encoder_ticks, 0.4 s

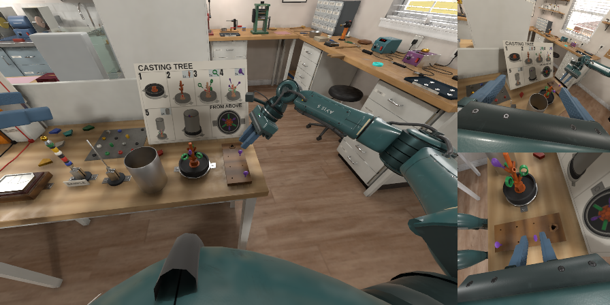R joints 67 45 -65 83 -78 75 -55, 532 -162 80, 3 59 -81, 100 -5 0, 25. L joints 29 36 24 124 -97 89 -10, 452 277 313, 70 -65 -29, -68 -73 2, 110. Torso joints 410. Base. Camera 109 -18 461, 70 -15 -70, -21 -98 0
2809,2558,1313,2996,1160,2901,1418,25,2377,2454,2316,3457,940,3062,1930,110,410,0,0,2048

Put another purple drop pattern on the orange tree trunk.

2793,2562,1312,3000,1154,2877,1422,25,2376,2454,2316,3457,940,3061,1930,110,410,0,0,2048
